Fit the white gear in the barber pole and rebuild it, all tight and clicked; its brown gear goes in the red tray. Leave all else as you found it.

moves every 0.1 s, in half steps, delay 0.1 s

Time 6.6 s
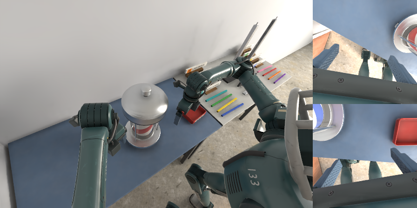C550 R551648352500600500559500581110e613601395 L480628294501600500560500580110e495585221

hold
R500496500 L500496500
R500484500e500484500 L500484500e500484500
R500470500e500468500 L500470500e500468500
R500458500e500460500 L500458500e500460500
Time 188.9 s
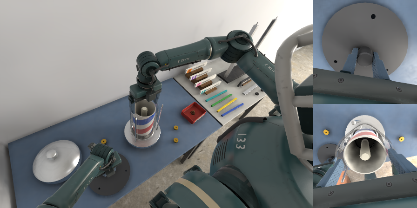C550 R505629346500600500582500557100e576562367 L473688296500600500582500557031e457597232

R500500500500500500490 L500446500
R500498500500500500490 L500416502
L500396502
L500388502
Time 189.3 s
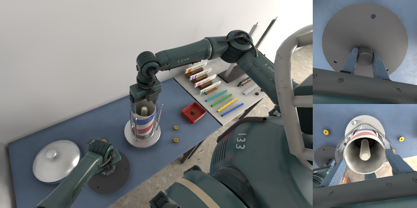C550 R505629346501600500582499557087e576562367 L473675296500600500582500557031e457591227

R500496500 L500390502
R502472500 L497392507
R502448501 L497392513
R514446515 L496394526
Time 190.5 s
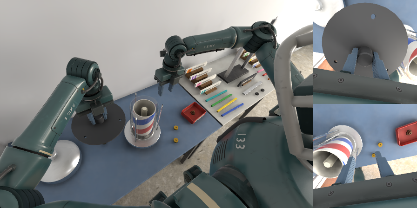C550 R529624365500600500582500557041e602558380 L466621325501600499582500557031e455577252

R585554476e564514518 L564470573
R566572476 L586472550
R547590483 L600476530
R530600489 L605482518
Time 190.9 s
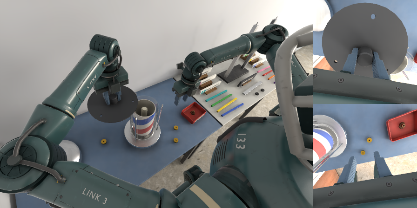C550 R549639360500600500582500557040e617564385 L481614342500600500583500556031e460572273

R521604493 L606490512
R512606497e485550506 L591508509
R506606499 L570526508500502498500
R502606500 L538542505
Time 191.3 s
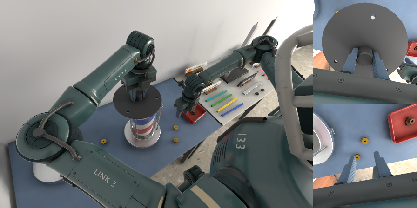C550 R553662359500600500582500557040e614576387 L502614345499600500583500556031e464572282

R500600500 L513544501
R498580500 L500528500
R500556500
R500528500
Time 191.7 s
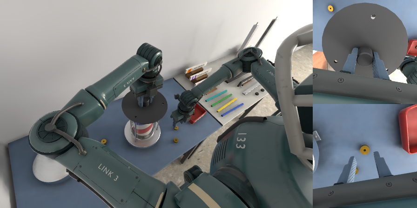C550 R553682358500600500582500557040e610587386 L506621345500600500583500555031e464575282

L500498500
hold
hold
hold
R499518504 L500498502
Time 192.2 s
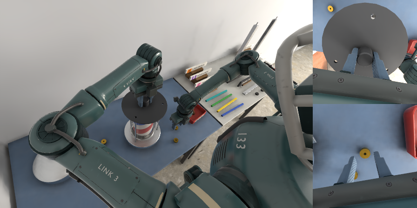C550 R553684358500600500582500557040e610588386 L506621345500600500583500555031e464575282

R497534507 L501500504
R499532504 L501502504
R500522502500500500481 L500504502
R500512500 L500508500
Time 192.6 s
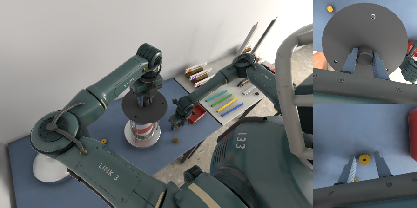C550 R553691359500600500582500557036e609592385 L506622346500600500583500555031e465575283

L500512500
L500514498
L500512500
L500506500
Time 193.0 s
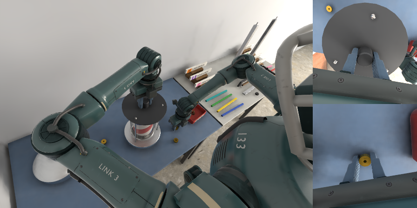C550 R553691359500600500582500557025e609592385 L506625346500600500583500555031e465577283

R500500500500500500495 L500504500500500500500
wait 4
L500498500500500500500
hold
hold
hold
R500476500500498500500 L500500500500500500517
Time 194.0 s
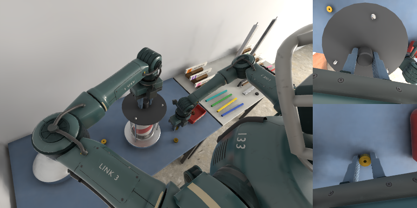C550 R553691359500600500582500557025e609592385 L506625346500600500583500555031e465577283

R500448500500494500500
R500422500500488500500
R500406500500480500500 L500496500
R500396498500478500500 L500476500
